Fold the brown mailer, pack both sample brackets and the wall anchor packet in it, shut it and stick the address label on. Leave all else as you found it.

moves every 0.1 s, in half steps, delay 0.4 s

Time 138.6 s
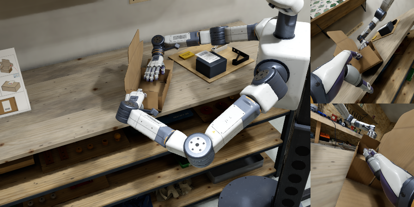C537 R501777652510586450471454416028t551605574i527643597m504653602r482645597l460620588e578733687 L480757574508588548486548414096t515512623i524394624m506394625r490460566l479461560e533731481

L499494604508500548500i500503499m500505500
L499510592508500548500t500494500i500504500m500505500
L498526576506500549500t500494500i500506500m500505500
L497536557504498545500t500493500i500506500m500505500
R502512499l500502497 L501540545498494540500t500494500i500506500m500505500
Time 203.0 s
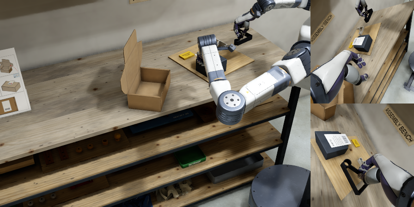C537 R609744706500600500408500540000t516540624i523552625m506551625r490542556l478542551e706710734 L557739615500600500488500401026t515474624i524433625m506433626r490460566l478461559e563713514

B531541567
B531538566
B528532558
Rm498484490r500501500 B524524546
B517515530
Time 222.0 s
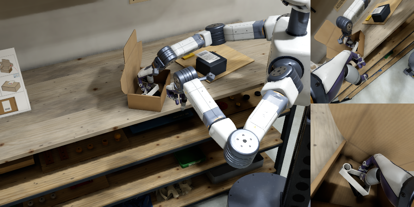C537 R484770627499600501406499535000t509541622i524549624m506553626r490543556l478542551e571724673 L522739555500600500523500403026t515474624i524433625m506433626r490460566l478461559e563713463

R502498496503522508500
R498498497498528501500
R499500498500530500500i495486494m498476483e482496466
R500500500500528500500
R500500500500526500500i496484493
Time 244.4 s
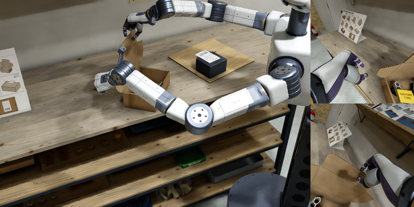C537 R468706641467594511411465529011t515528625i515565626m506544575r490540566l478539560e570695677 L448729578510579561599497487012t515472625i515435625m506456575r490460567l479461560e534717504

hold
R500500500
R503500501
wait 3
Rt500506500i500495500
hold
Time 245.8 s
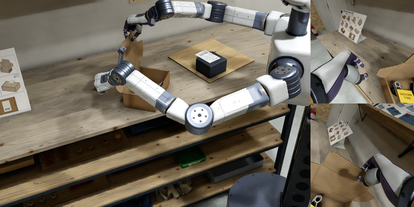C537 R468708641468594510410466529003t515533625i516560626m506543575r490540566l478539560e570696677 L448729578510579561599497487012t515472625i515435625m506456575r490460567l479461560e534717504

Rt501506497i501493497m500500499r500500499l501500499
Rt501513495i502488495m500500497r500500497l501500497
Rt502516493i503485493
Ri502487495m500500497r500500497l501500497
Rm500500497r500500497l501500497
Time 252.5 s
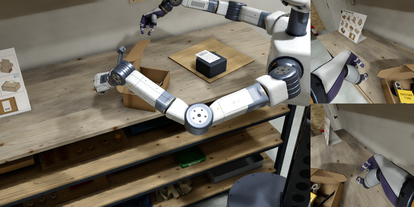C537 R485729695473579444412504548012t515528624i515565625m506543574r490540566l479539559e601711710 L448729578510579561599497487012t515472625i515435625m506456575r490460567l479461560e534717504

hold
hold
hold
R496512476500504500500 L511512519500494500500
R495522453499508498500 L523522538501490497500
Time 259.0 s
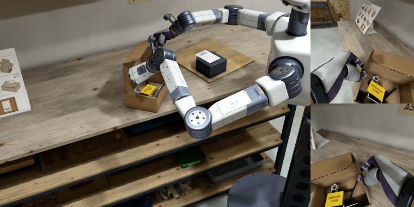C537 R494736657454578457443511581006t517533624i515564625m506545564r490542557l478541552e596714706 L476736602489578562595489530006t518466624i515436626m506455564r490458557l478459551e535725508

R489502481m500500502l500500502 L504500521i501504500m500500502r500500502
R498500494i501494500m500500502r500500502l500500501 L503498505i501505500m500500502r500500502l500500503
R520494516i501494500 L508494476i501506500m500500502r500500502
R540488536500498500500i501494500m500500502 L512488449500502500500i501506500r500500502
R547482555501490502500i501495500r500499501 L504482427498508501500i501505500m500500502
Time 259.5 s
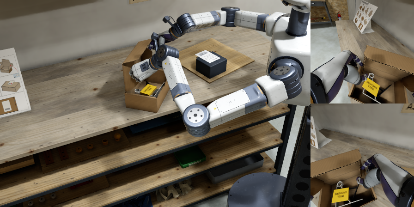C537 R493736650454578457443511581015t515528624i514572625m506544572r490541564l479539559e592715703 L479736609490578562595489530015t515473624i514429624m506456571r490459563l479461557e534725512

R543476568503482501500e572480550 L493476421498516501500i500504500r500501501
R535474578504476502500e578478549 L481474417499524503500
R528474578504474502500i499500500e573480541 L476474420499528503500i500499500
R517484551501482502500i499502500e547490524 L484484448499520503500i500498500
R506492520501492502500
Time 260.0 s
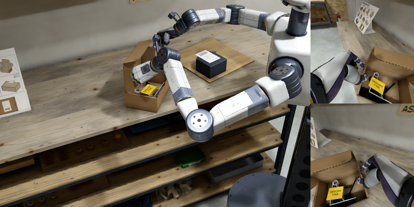C537 R500733658456578456439510579012t515528624i516565625m507543574r490541566l478539559e599714708 L480733598491578562596490526012t515473624i516435625m507456574r490459565l479461559e536725505

R499500503
hold
hold
hold
hold
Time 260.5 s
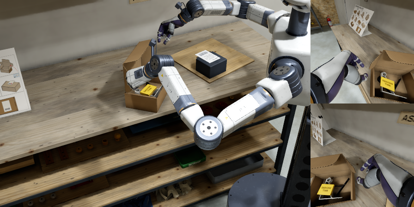C537 R505729670461578451428507569012t515528624i515565625m507544574r490540566l478539559e613710716 L477729585499578562599492511012t515473624i516435625m507456574r490460566l479461559e541721491

hold
L501500502
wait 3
R491500504502486506500t500488500i500513500 L489502502500514507500t500513500i500486500
R479502509506472513500t500483500i500517500 L479502504503528515500t500516500i500483500
R474502512508466516500i500514500 L472502504505534518500
R474502512509466518500 L472502504505534518500
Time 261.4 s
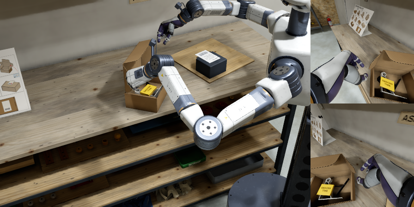C537 R505729670461578451428507569012t515528624i515566625m507544574r490540566l478539559e613710716 L477729585499578562599492511012t515473624i516435625m507456574r490460566l479461559e541721491

R474502512507466517500 L473502506502534518500
R474502512507466517500 L474502508503534519500
R476500511508466519500 L474500508505534518500
R476500511508466519500 L473502506505534518500
R473502511508468516500 L473502506503534519500
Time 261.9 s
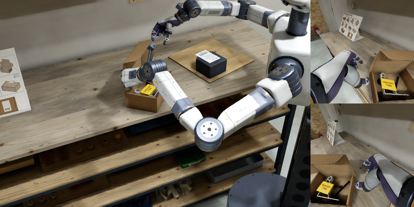C537 R501729672465577447415496552036t515512624i515582625m507544574r490540566l478539559e614712716 L472729587504577564599504490036t515488624i516418625m507456574r490460566l479461559e541723490

R473502511508466516500 L473502506503534519500
R473502511509466518500 L474500508502534518500
R476502511508466519500 L474502508502534518500
R476502511508466519500 L474500508503534519500
R473502511508466516500 L473500506505534518500
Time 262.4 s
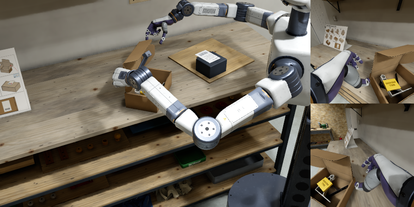C537 R494729675470576442405480523037t515511624i515582625m507544574r490540566l478539559e611715714 L465729588511576564590520461037t515489624i516418625m507456574r490460566l479461559e540725495

R473502511508466516500 L473500506504534517500
R475500509508468516500 L474502505502532518500
R484502506505480511500 L484500506502522513500
R496500501503492505500
hold
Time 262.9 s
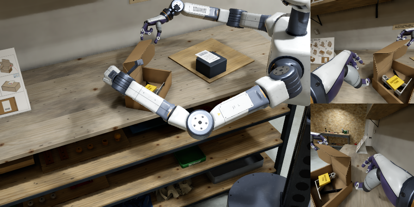C537 R488730678477576439407465492037t515511624i515582625m507544574r490540566l478539559e601720707 L459730590518576562569535437037t515489624i516418625m507456574r490460566l479461559e535725508

hold
hold
hold
hold
R498500501 L499502498
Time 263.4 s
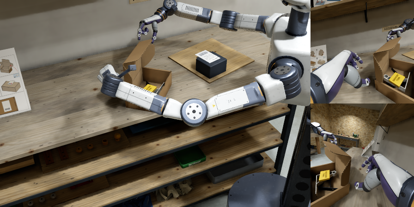C537 R485730679480577439412458476037t515511624i515582625m507544574r490540566l478539559e593720702 L455730591521577561555542428037t515489624i516418625m507456574r490460566l479461559e531721518

hold
R500500500
L498500501
hold
hold
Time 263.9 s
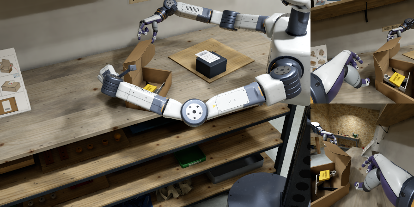C537 R485730679480577439412458476037t515511624i515582625m507544574r490540566l478539559e593720702 L455730591521577560555542428037t515489624i516418625m507456574r490460566l479461559e531721517

R499500484 L509500513
R499500469 L518500527
R498502461e504502502 L522502533
R496500462501500502500 L521500532
R494500463 L519500533501500502500
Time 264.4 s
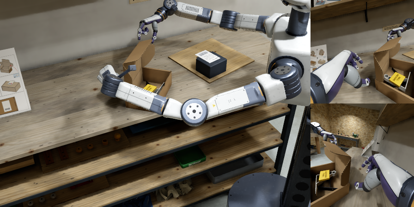C537 R485730679480577439412458476037t515511624i515582625m507544574r490540566l478539559e593720702 L455730591521577560555542428037t515489624i516418625m507456574r490460566l479461559e531721518

R492500462 L516502535e502506499
R489500462 L513502537
R487500463 L512500536
R488500464 L513500537
R492500467 L513500534
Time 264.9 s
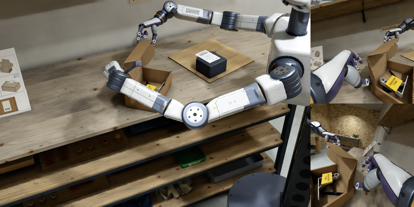C537 R484730669479577440412458476037t515511624i515582625m507544574r490540566l478539559e593721702 L461730600520577561555542428037t515489624i516418625m507456574r490460566l479461559e532724517

R497500471 L515500526
R502502477t500502501 L517500518
R504500478t501502501 L517500515i499500501
R506500479 L516502513
L511500509
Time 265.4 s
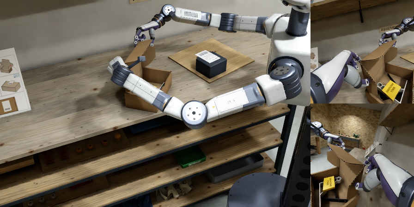C537 R481730660479577440413458476038t515510624i515582625m507544574r490540566l478539559e591722699 L464730608520577561555542428038t515489624i516418625m507456574r490460566l479461559e532725520

Lt502498501
Rt502503500 Lm499500501
L503500505
Rt502504500m499501501 Lt502497500m499500502
Rt502504499m499501502 Lt502496500
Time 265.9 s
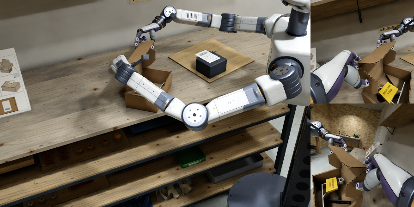C537 R482730656479577440412458476038t514510625i515582625m507543573r490540566l478539559e591723700 L467730611520577561555542428038t514491624i515418626m507457573r490460566l479461559e533727519

R503502493499498503500 L508502504501500502500t503496500
R518508488502498506500t502504499 L522508500502500506500m500499502
R537516483504500509500t502504500e538516525 L540518495502500511500
R545524482504500514500t502504500e549520530 L549524491503500512500
R545530482504500514500 L551530490504502514500t502496499m501499501
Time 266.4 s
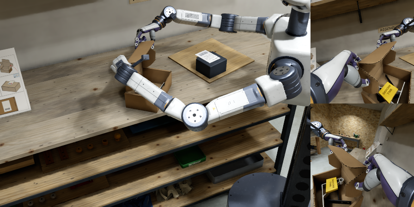C537 R482730656479577440413458476037t515510624i515582625m506543574r490540566l478539559e591723700 L467730611520577561555542428038t514490625i515418626m506457574r490460566l479461559e533727519

R544532483504498514500 L547534491504502514500
R541536482504498514500 L544536490504502514500
R538540484504500514500m501499501 L540540492504500514500t502499500
R536542486504500514500t502500501 L538544492506500516500m500500501
R531546489504500514500m501499500 L532546491506502516500t501500501
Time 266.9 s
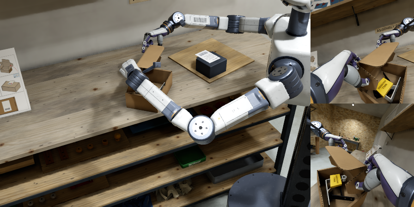C537 R491735653471577442417450475035t515513624i515582625m506544575r490540566l478539559e601727705 L476735608512577563551550430035t515487624i515418626m506456574r490460566l479461559e538734509

R527546494504500514500t502499501 L526546492504502514500
R515532497 L514532496503500508500t501501500
R504512499501500504500 L506516498m499501501
Rt501500500m499501500
L501502502t502501500
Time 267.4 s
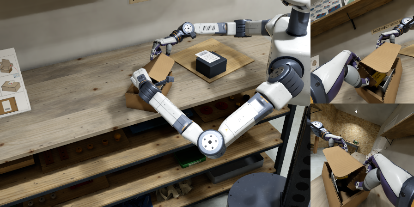C537 R500745650462575446424441472035t516513625i515582625m507543575r490540566l478539559e612734708 L485745605502575567543559432035t515487624i515418626m507456575r490460566l479461559e547744501

Rt501500499
hold
Rt500501499 Lm500500499
R502500499t500501500
hold
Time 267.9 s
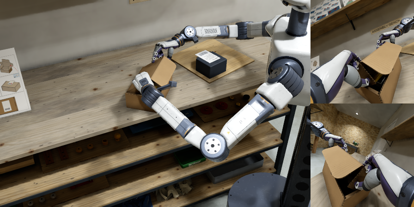C537 R501748650460574446426439471037t516511625i515582625m506544575r490540566l478539559e615738707 L486748605500574567542561433036t515488624i515418626m506457575r490460566l479461559e549747499

R502500499 Lm501500500
Lt501500501
Rm500500499
hold
R502496511t501498500i500503500
R506486530501502497500
R507480536502508492500
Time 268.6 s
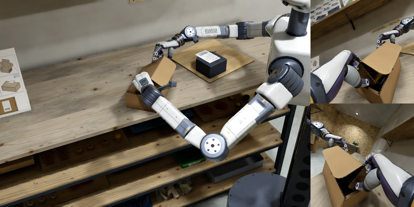C537 R501748650460574446426439471037t515511624i515582625m506544575r490540566l478539559e615738708 L486748605500574567542561433037t515489625i515418626m507457574r490460566l479461559e549747499

R510480522505518482500 Lt500496499i501505499m499500499
R510486508506524477500 Lt500494499i501507499m500500498r500499498l500500498
R511486502507526474500e499434524 Lt500493499i501508499m500500497
R510488501507526474500t499500500e493448514 Lt500493500i500508500m500500497r500500497l500500497
R509486503507526474500 Li501509500m500500497r500500497
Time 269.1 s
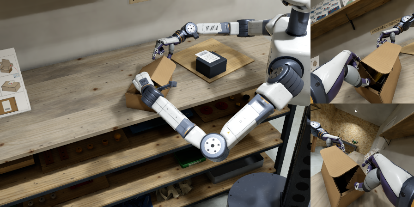C537 R502745655461576448423442474040t516509624i515585625m506544574r490540566l478539559e616735710 L486748605500574567542561433037t516489625i515418626m507457574r490460566l479461559e549747499

R509488503507528474500 Lt501494500m500500497l501499498
R508486502507528474500 Lt502496499i501507499m500500497r500500497l501499498
R507488500507526474500 Lt501499500i500505500r499499498
R507488500508526473500 Lt501500500i500503500l500500499
R508488502508526473500 Lt501501500m500500501r500499501
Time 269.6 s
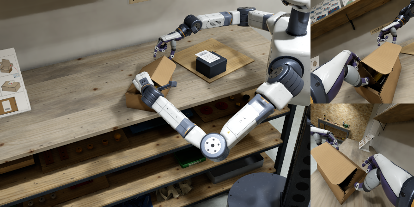C537 R505743656469587462407463491040t515509624i515585625m506544574r490540566l478539559e616721715 L486748605500574567542561433031t515485625i515421626m506457570r491460562l478461556e549747499

R508488502508526473500 Li500502500m500500502r500500502l500500501
R507490503506526472500 Lt501501500l500500502
R507490500507526474500 Lm500500502r500501502l500501502
R501490483506522477500 Lt501501500m500500502l501501502
R489492452505516482500 Li500502499m500500502r500500502
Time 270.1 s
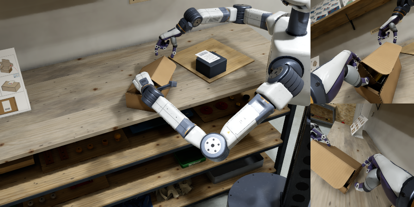C537 R508740657483595473402486512040t515509624i515585625m506544574r490540566l478539559e609716713 L486748605500574567542561433031t515485624i515421626m506457568r490459560l479460554e549747499

R478496423504510488500e429484451 Lm500500502
R472498411e430488446 Ll500500501
R468498406e435494442 Li500502500r500500501
R468500406e440500439
R473506417501500502500e452502446
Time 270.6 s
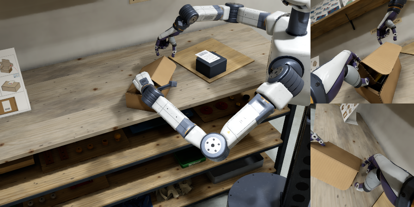C537 R508738651497598479405504531040t515509624i515585625m506544574r490540566l478539559e597711707 L486748605500574567542561433033t514486624i515420625m506457571r490459563l479461557e549747499

R481520438501500504500e470508462
R489522466501500504500 L496496491m500500501
R496512486 L486490476
L481488467497496495500e496480479
L482490469491486489500t500501500i500498500l500500501
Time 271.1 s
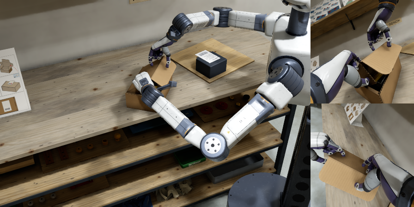C537 R500738629498598481405504532040t515509624i515585625m506544574r490540566l478539559e580710692 L486748605500574567542561433033t515487624i514420625m506457572r490459564l479461558e550747499

L487492477486478483500t500502500i501496500m500500501r500500502l500500502
L492496488484474479500
L493498493482472481500i500498500
Ri500499500 L494498494482472481500
L494498492484472479500
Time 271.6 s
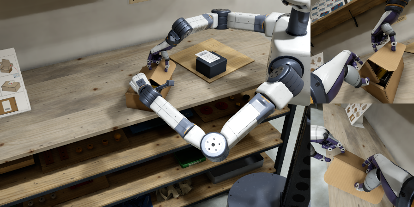C537 R499740626496598481405503532041t515509624i515585625m506544574r490540566l478539559e578711689 L483746599500577564549556433033t515487624i515420625m506457573r490459565l478461559e549743496

L494500492484472479500
L493500493482474481500
L492500496481474479500
L492498496483472478500
L493498493484472479500
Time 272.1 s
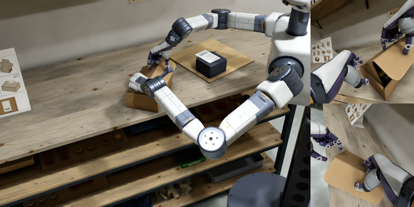C537 R499740626496598481405503532041t515509624i515585625m506544574r490540566l478539559e578711689 L481746596501586552573535441036t515488624i515418625m506457574r490459566l478461560e545735492

L494502494482472481500
L496508501482474481500
L501520512486480486500
Ri500498500 L507538529493490493500
L509544532
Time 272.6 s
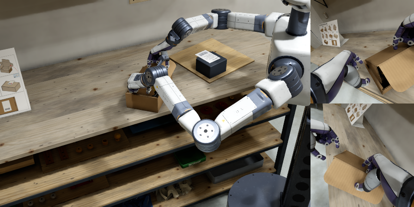C537 R499740626496598481405503532041t515509624i515585625m506544574r490540566l478539559e578711689 L479746594507592539590511457036t515488624i515418625m506457574r490459566l478461560e541730497

L508542523
L506532513500500500500e501508504
Ri501499500 L502526506
L501516502
L500514500
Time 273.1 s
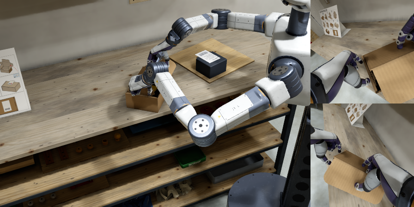C537 R499740626496598481405503532040t515509624i515585625m506544574r490540566l478539559e578711689 L481754599511594533595500468036t515488624i515418625m506457574r490459566l478461560e538730504

Ri500498500
hold
hold
Lt499500501
R498502501
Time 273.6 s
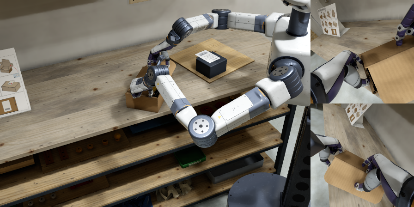C537 R500740626496598481405503532041t515509624i516585625m506544574r490540566l478539559e578711689 L481757600511594533595500468037t516489624i515418625m506457574r490459566l478461560e538732505

R497504502 Li500499501
Ri499498500 Lt498500500
hold
L501514502
Lt497500500
Li500499500
R496506505502500503500 Li500499499
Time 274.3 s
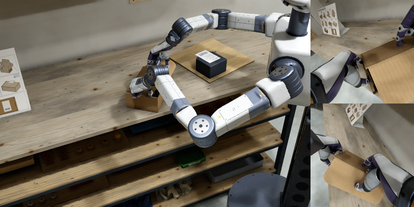C537 R499740626496598481405503532040t515509624i515585625m506544574r490540566l478539559e578711689 L481757600511594533595500468037t516489625i515418626m506457574r490459566l478461560e538732505

R494514509504500509500i500499500
R492520510506500516500
R491522508505500518500 Lt497500500
R490524507507500522500i500500501 Li500501500
R492524503508500526500i500501501
R494524502510500529500i500501500 Lt497500499
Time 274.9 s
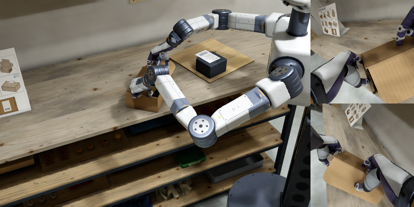C537 R499742627492598483405498532040t515508624i515584625m506544574r490540566l478539559e579712690 L481757600511594533595500468037t516489625i515417625m506457574r490459566l478461560e538732505

R497522502511500531500e517524511
R497518502508500526500t499502501e513516508
Re508510504 Lt497500500i500500501
Rr500500501
R494506502t499504500
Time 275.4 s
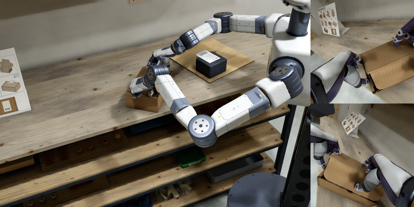C537 R497746628470595490408475531042t516507624i515585626m506544574r490540566l478539559e582718692 L481757600511594533595500468037t515489624i515417625m506457574r490459566l478461560e538732505

hold
Rt499504500 Li501500500
Rt499504500
R496508501501500497500 Lt498500501
R497516499498500489500
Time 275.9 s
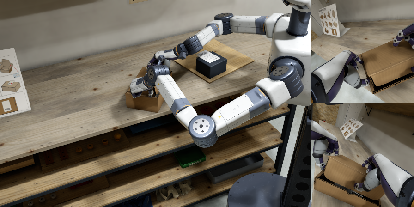C537 R497748628463592492411466530042t515507625i515585625m506544574r490540566l478539559e584720693 L481757600510594533595501468036t514489624i515418626m506457574r490459566l478461560e538732505

R501522497494500484500t499504500
R511520495495500489500 Lt498501500
R519512492t500504499
R527504489t501503500i501496500r500500499 Li499500500
R531502489t501505500i501490500m500500498r500500498l501500499
R534504489500500500500t500497500i500497500m500500501r500500499l500500501e506502506 Li499499500
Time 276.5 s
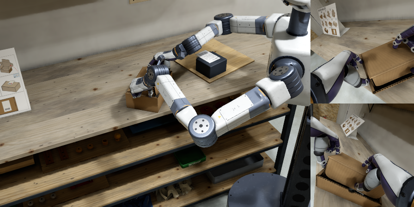C537 R497750627469594491409473530041t514508625i515585625m506544574r490540566l478539559e583720693 L481757600511594533595500468036t515488625i516418626m506457574r490459566l478461560e538732505

R534506489t500496500i500497500e506502506 Lt499500500
R533506488r500500501e504504502
R527508489e503504501
Ri500495500e501500502
Ri500494500
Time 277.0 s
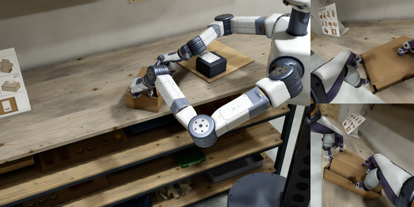C537 R504751625470595490408474531037t515513624i515586625m506544573r490540565l479539559e585721694 L481757600511594533595500468036t514489625i515418626m506457574r490459566l478461560e538732505

hold
Ri500493500 Li500499499
Ri500493501 Lt500500499
R500502500
R504508499
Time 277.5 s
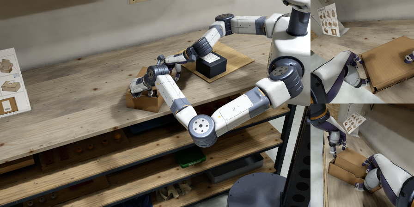C537 R510752623470595490408474531042t515508624i515587625m506544575r490540566l478539560e585722694 L481757600511594533595500468036t514489625i515418626m506457574r490459566l478461560e538732505

R509516499 Li500500501
R511522498 Lt499500501
R509522499
R506522498 Lt499499501
R504522499i501496499
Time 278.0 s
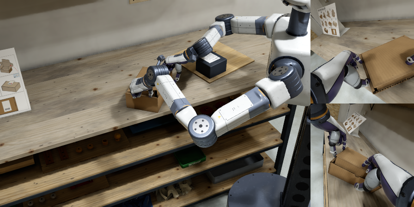C537 R510752623470595490408474531041t515508624i515585626m506544575r490540566l478539560e586722694 L481758600511594533595500468037t515489623i515417624m506457574r490459566l478461560e538732505

R502520499
R500518500i501497499
R498518501i500498500
R498516501i500499500
R498512501
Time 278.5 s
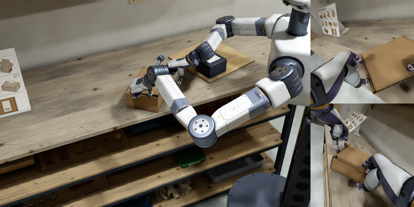C537 R513757622470595490408474531040t515508624i515583625m506544575r490540566l478539560e587725695 L481757600511594533595500468037t515489624i515418625m506457574r490459566l478461560e538732505

Ri500500501
hold
hold
Ri500501500
R497490502499500498500 L500506500
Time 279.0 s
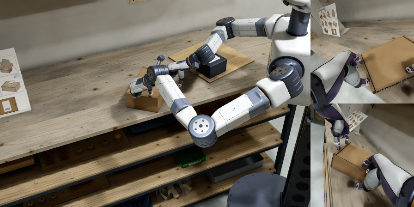C537 R513760622470595490408474531040t515508624i515583625m506544575r490540566l478539560e588727694 L481757600511594533595500468036t515489625i515418625m506457574r490459566l478461560e538732505

R495464503498500494500i499502499e491472504 L503490498498504501500t499500500
R492448520495500489500 L505482489499510506500
R488454551490500485500i500501500 L509486474500518514500
R485472582486500486500 L513498462501524519500t501500500
R478486601484498487500 L514506460499528520500
R474496606485498488500 L510510465501528519500
R467504606486500490500e547484538 L506518472503528519500
